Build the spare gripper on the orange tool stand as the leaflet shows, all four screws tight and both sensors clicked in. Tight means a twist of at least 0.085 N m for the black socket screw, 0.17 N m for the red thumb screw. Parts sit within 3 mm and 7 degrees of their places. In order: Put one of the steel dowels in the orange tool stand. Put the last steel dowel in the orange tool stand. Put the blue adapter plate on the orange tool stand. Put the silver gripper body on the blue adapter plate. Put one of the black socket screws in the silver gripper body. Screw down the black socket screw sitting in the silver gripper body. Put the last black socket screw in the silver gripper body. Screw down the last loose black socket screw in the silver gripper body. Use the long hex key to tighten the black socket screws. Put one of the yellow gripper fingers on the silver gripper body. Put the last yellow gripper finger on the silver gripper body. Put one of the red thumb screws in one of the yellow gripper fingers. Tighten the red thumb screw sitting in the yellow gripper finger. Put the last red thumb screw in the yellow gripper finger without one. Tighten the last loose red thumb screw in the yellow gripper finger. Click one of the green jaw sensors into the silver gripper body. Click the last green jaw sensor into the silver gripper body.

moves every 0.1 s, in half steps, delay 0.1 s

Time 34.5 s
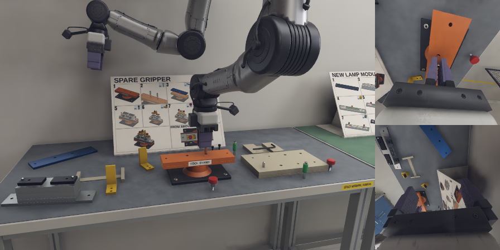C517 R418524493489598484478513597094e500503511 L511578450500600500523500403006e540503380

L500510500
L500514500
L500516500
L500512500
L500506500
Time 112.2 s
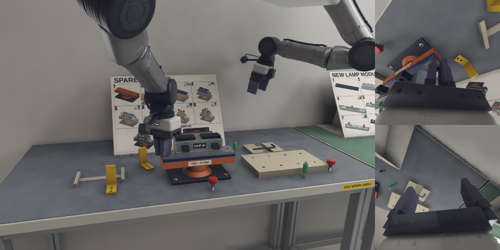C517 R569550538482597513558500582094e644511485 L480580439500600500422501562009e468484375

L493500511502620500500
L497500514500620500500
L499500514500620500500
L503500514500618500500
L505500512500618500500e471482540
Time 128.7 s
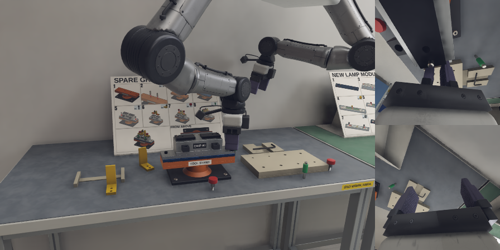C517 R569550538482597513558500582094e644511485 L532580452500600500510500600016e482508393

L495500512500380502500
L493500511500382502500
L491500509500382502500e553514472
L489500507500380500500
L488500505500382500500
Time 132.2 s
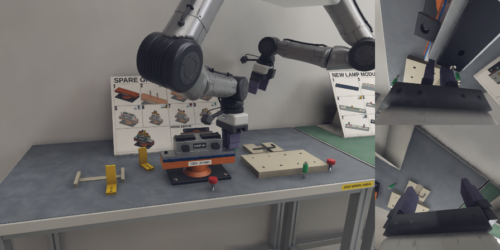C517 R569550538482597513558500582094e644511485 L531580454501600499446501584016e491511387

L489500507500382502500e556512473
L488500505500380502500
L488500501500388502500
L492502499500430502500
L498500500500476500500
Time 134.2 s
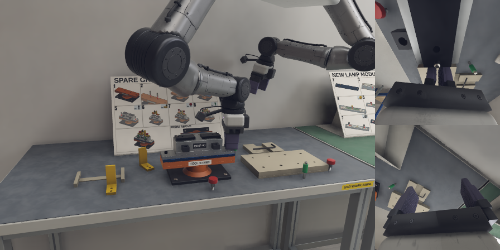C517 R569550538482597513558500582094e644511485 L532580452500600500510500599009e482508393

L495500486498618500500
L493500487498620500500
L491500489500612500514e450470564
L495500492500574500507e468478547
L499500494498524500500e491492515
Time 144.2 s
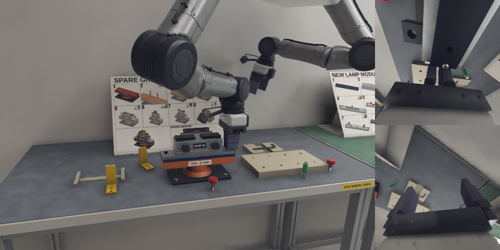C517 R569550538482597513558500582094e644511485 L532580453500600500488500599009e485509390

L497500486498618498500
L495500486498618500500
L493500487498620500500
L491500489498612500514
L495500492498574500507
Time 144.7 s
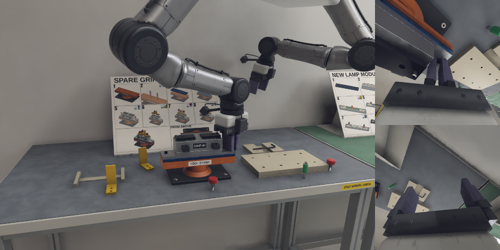C517 R569550539482597513558500582094e644511485 L530580450500600500584500555009e471502404

L499500494500524500500
L506500499500458500500
L512498503498406500500
L511500509498384500500
L507500513500380502500
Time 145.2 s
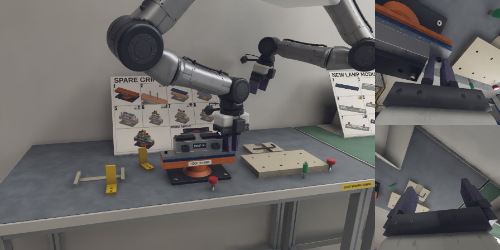C517 R569550538482597513558500582094e644511485 L531580449501600499583500555016e471502403

L505500510500380502500
L505500512500382502500
L501500514500382502500
L497500514502380502500
L495500512500380502500e553516466
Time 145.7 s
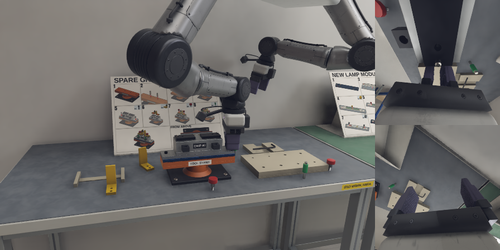C517 R569550538482597513558500582094e644511485 L532580453500600499488501599016e486509390

L493502511500380500500e553514470
L489500511500380500500
L489500507500382502500
L488500503500382502500
L488500501500390502500
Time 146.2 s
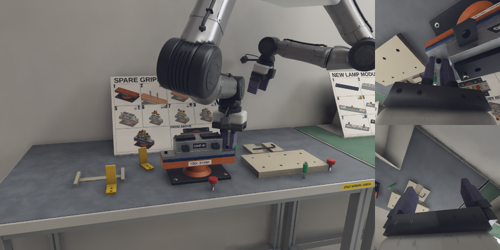C517 R569550538482597513558500582094e644511485 L530580455501600499406501533016e501513382

L492500499500430502500
L498500500500474500500
hold
hold
L500500500500498500484
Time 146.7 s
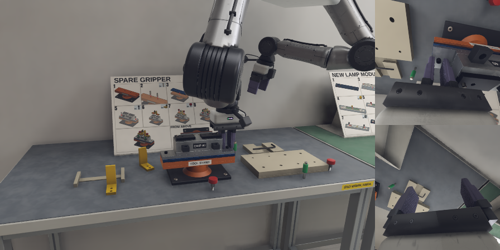C517 R569550538482597513558500582094e644511485 L528580456501600499402501480016e510515378

L500500500500502500500
L506500501500544500500
L512500501502592500500
L514500499502616500500
L514500497500620500500e431488532
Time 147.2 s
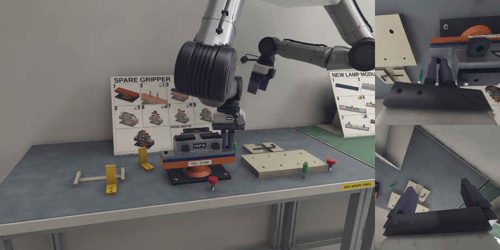C517 R569550538482597513558500582094e644511485 L529580455500600500401500512009e505514380

L513500493500620498500e433486534
L511500491500618498500e439484533
L509500489500618498500e443482535
L507500487500618498500
L505500486500618498500
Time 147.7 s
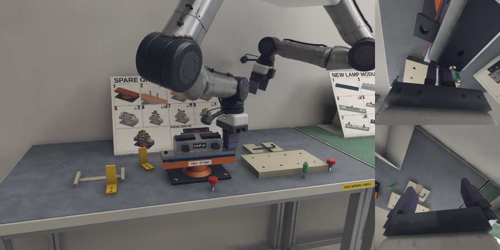C517 R569550538482597513558500582094e644511485 L531580454500600500467500594009e488510389

L501500484498618500500
L499500486498620500500
L497500486498620500500
L493500487498618498500
L493500489498612498514
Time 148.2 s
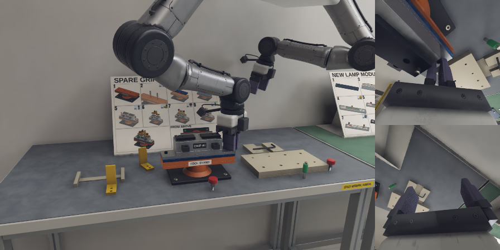C517 R569550539482597513558500582094e644511485 L531580451500600500570500572009e474504400

L495500492500574500507
L499500494500524500500
L506500497498458500500
L510498505498406500500
L511500509500384502500
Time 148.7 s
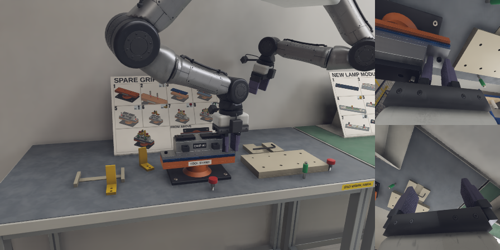C517 R569550538482597513558500582094e644511485 L530580449501600500593500537019e469501406

L509500511500380502500e550528450
L505500512500380502500e550524456
L503500514500380502500e552522458
L501502514500380502500
L499500514502382500500
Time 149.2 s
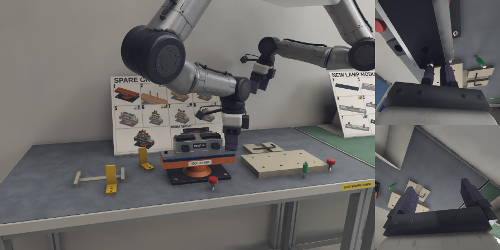C517 R569550538482597513558500582094e644511485 L532580452500600499510501600016e482508393

L495500514502382500500
L493500509500382502500
L491500509500380502500
L489500507500380502500
L486500503500380500500
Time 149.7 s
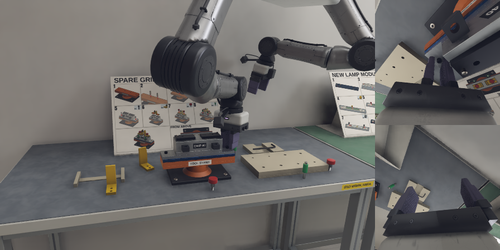C517 R569550538482597513558500582094e644511485 L531580455500600500415500553016e498513383

L486500501500388500484e556510477
L492500499500426502500
L498500502500476502500
L504500502500542500500
L510500501500594500500
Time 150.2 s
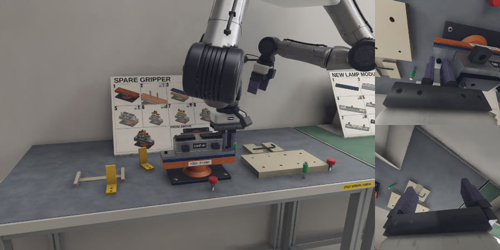C517 R569550538482597513558500582094e644511485 L528580455500600499402500479012e510515378

L514500499500616498500
L514500495500620498500
L513500493500620498500
L511500491500618498500
L509500489500618498500e439480535
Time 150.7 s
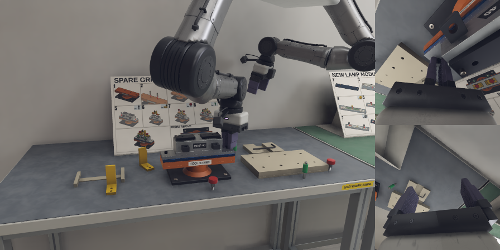C517 R569550538482597513558500582094e644511485 L531580455500600500430500571009e495512385

L507500487500620498500e439478539
L505500486500620498500
L501500484500618498500
L499500486500618500500
L495500486498618500500
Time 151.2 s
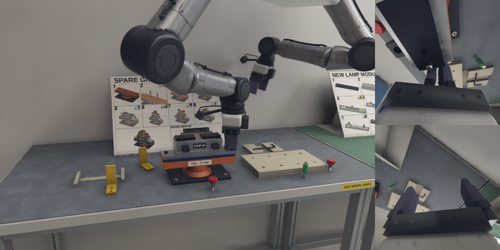C517 R569550538482597513558500582094e644511485 L532580452500600500532500595009e479506395

L493500487498620500500
L491500489498612500514
L495500492498574500507
L499500494498522500500
L506498501500458500500
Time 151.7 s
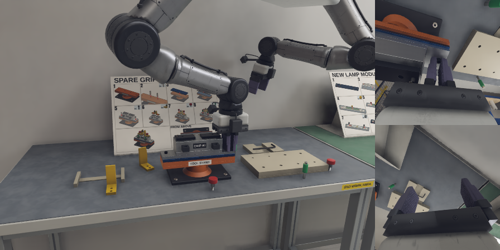C517 R569550539482597513558500582094e644511485 L530580449500600500596500526012e468500408

L509498507500408500500
L511500509500384500500
L509502511500380502500
L505502512500380502500
L503500512500382502500e550522460
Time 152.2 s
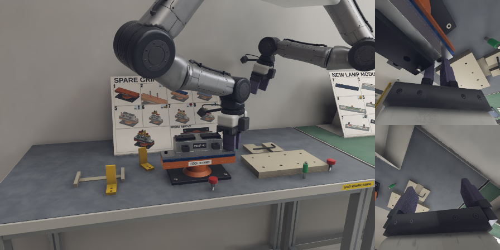C517 R569550538482597513558500582094e644511485 L532580451501600499551500586016e477506397

L501500512500382502500e549520464
L499500514500382500500
L495500514500380500500
L493500511500380502500
L491500509500382502500
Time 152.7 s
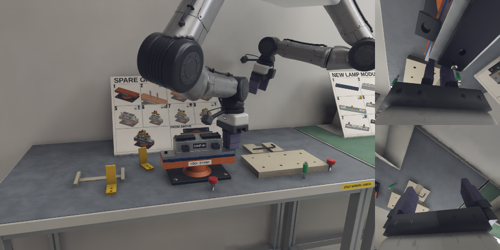C517 R569550538482597513558500582094e644511485 L532580454501600499446501584016e491511387

L489500507500382502500
L486500505500380502500
L486500501500388502500
L492500499500432500500e533504485
L498500500500474500500e508500497
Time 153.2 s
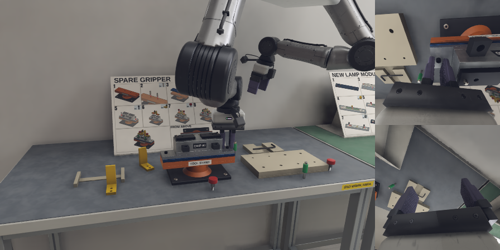C517 R569550538482597513558500582094e644511485 L528580456500600499400500491016e509515379

hold
hold
hold
hold
L500500500500498500484
L500500500500502500500
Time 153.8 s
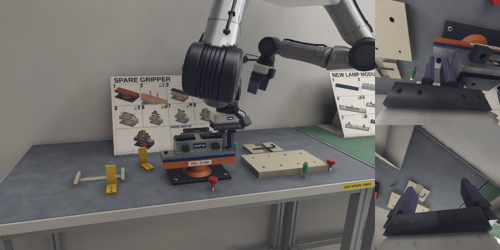C517 R569550538482597513558500582094e644511485 L528580456501600499402500480016e510515379

L506500501502544500500
L510500501502592500500
L514500497500614498500
L514500495500618498500
L513500493500620498500
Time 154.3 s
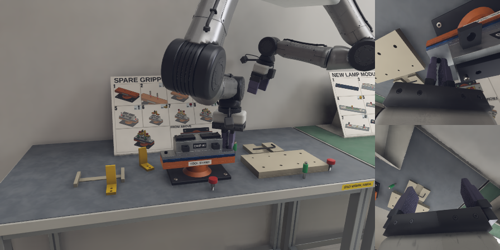C517 R569550538482597513558500582094e644511485 L530580455500600500410500543008e501513382

L511500491500620500500
L509500489500618500500
L507500487500618498500e439480539
L503500484498620498500
L499500484498620500500
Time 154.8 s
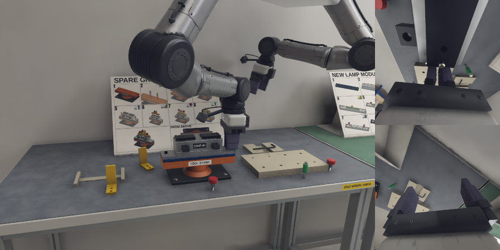C517 R569550538482597513558500582094e644511485 L532580453500600500499500600009e485509390

L497500486500618500500
L493500487500620498500
L489500489498620500500
L487500493498612500514
L490500497500574500507
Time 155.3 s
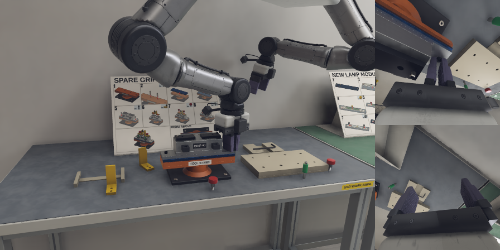C517 R569550538482597513558500582094e644511485 L530580449500600500589500546009e471502403

L496500500500524500500
L504498502500460500500
L510500505500408500500
L511500507498384500500
L511500509500380500500
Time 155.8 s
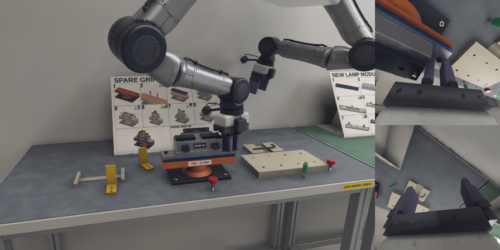C517 R569550538482597513558500582094e644511485 L531580450501600500577500564016e471502403

L507500513500380502500
L503500512500382502500
L501500514500382502500e551520464
L497500514500380502500e551518468
L495500514500380500500
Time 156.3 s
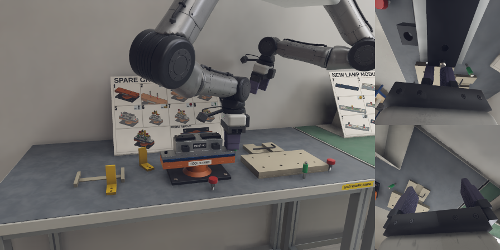C517 R569550538482597513558500582094e644511485 L532580453500600499477501597016e486509390

L493500511500382500500
L491500509500382502500
L489500507500382502500
L488500503500380502500
L486502501500388502500
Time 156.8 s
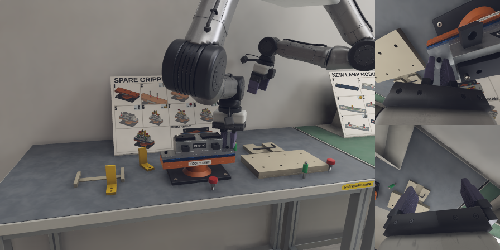C517 R569550538482597513558500582094e644511485 L530580456501600499403501523016e501513382

L492502499500430500500
L498500500500476500500
hold
hold
hold
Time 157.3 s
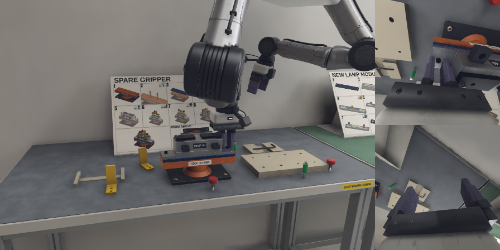C517 R569550538482597513558500582094e644511485 L528580456501600499402500480016e511515378

hold
L500500500500500500484
hold
hold
hold
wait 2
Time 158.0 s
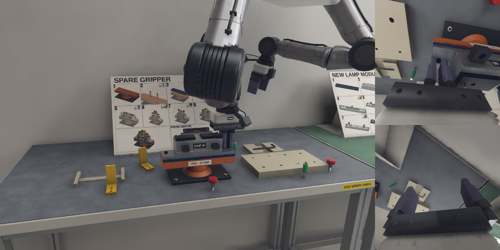C517 R569550538482597513558500582094e644511485 L528580456500600499402500480009e511515378

L502500500500520500500
L506500501500556500500
L510500501502582500500e446494520
L510500499500590498500
L510500497500590498500
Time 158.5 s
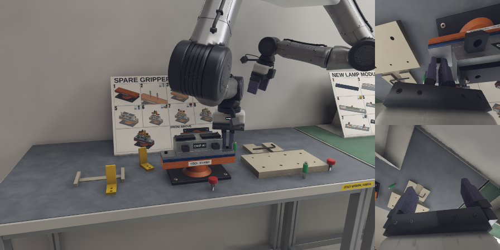C517 R569550538482597513558500582094e644511485 L529580456500600500403500524009e504514381

L510500495500590500500
L509500493500590500500
L509500493500592498500
L507500493500572498515
L504500494500536500506
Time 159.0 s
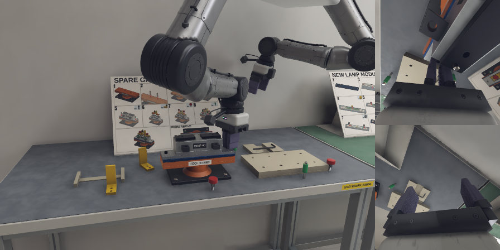C517 R569550538482597513558500582094e644511485 L531580454500600500452500588009e492511387

hold
hold
hold
hold
hold
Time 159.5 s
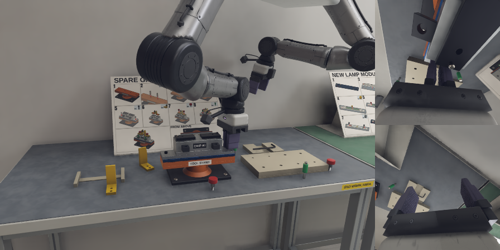C517 R569550538482597513558500582094e644511485 L532580454500600500460500592009e490511388

hold
hold
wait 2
L498500502
L498500504500500500485
hold
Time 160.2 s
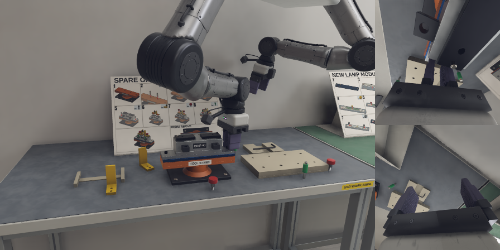C517 R569550538482597513558500582094e644511485 L532580454500600500459500591015e490511388

hold
hold
hold
hold
L500500500500506500500
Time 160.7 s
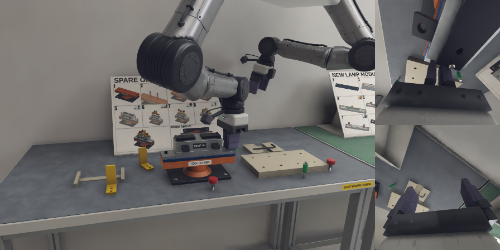C517 R569550538482597513558500582094e644511485 L532580454500600500460500591009e490511388

L502500496500546500500
L503500492500592500500
L499500488500614498500
L495500488500616498500e442474545
L493500489500616500500
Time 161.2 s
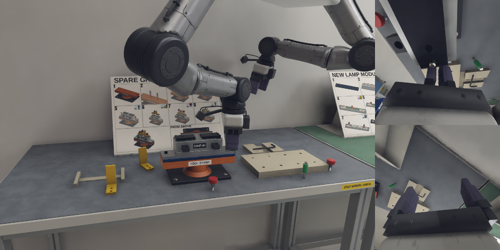C517 R569550538482597513558500582094e644511485 L532580452501600500524500597009e482508393

L491500491500618500500
L491500493500618500500
L490498495500610500514
L492498497500568500507
L498498498500526500500
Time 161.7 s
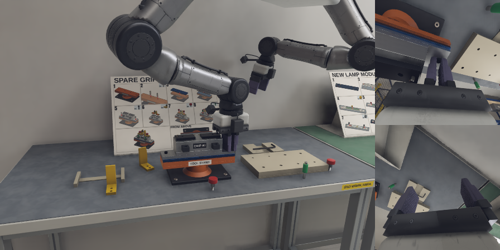C517 R569550538482597513558500582094e644511485 L530580450500600500595500531009e469501407

L500498498498504500500
hold
hold
hold
hold
hold
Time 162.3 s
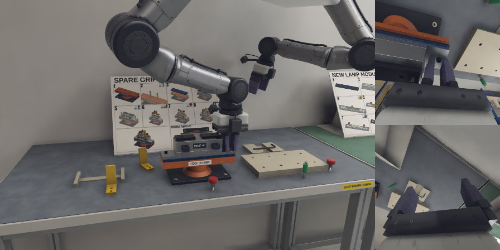C517 R569550538482597513558500582094e644511485 L530580449500600499596500526016e467500409

L504500502500470500500
L506500502500442500500
L508502503500430500500
L506502504500434500484
L504500504500460500500
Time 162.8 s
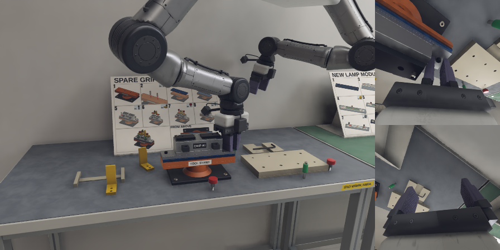C517 R569550538482597513558500582094e644511485 L531580450501600499578500562016e471503403

L500500500502486502500
hold
L500500500500500500500
hold
L500500500500506500500
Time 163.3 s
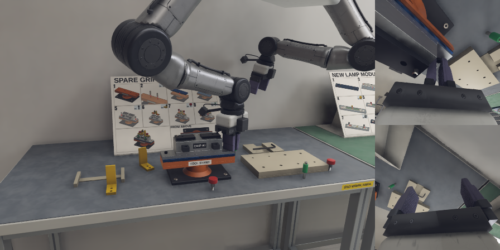C517 R569550538482597513558500582094e644511485 L531580450500600500570500571009e474504400

L498500498500530500500
L494500498500556500500
L494500498500568500500
L492500497500566500514
L496500498500542500507
